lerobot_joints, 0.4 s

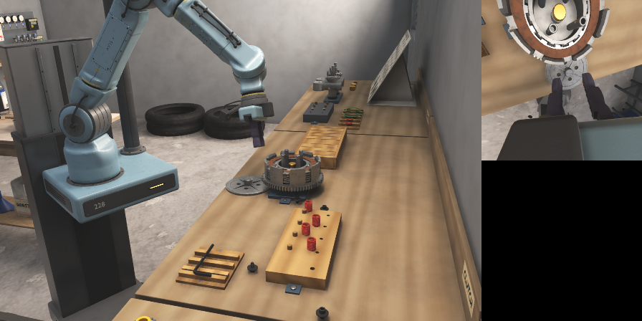R joints -36 28 1 105 -41 46 12, 509 268 108, 32 -13 -94, 51 -81 28, 29. Torso joints 482. Base. Camera 1305 -438 460, -73 59 -35, 64 77 -5
{"j1.pos": -36.0, "j2.pos": 28.0, "j3.pos": 1.3, "j4.pos": 105.4, "j5.pos": -40.5, "j6.pos": 45.9, "j7.pos": 12.3, "grip.pos": 40, "t1.pos": 481.8, "forward.pos": 0.0, "left.pos": 0.0, "turn_left.pos": 0.0}

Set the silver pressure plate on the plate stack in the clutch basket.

{"j1.pos": -34.0, "j2.pos": 28.4, "j3.pos": 0.6, "j4.pos": 106.6, "j5.pos": -32.9, "j6.pos": 44.5, "j7.pos": 22.0, "grip.pos": 40, "t1.pos": 481.8, "forward.pos": 0.0, "left.pos": 0.0, "turn_left.pos": 0.0}
